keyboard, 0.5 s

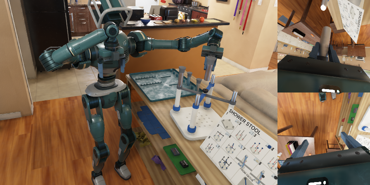R -115 430 988, 0 100 0, 81 0 59, 110. L 397 430 1092, -23 71 -66, 95 0 -32, 31. Base. Camera 909, 2 48 88, 100 -4 0

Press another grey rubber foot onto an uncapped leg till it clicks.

L> a1 f77 s5 x31
